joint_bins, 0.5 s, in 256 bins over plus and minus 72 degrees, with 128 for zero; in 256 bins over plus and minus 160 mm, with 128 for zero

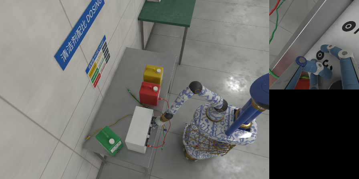R joints -4 40 27 111 103 -21 -99, 554 214 859, 42 10 -90, 88 19 43, 37, tips 0 29 102, 23 13 147, -22 12 144. Torso joints 535. Base. Camera 420 863 2559, 21 -48 -85, -95 -29 -8

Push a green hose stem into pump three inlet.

128 128 128 128 128 128 128 77 128 128 128 128 128 128 132 126 130 128 128 128 128
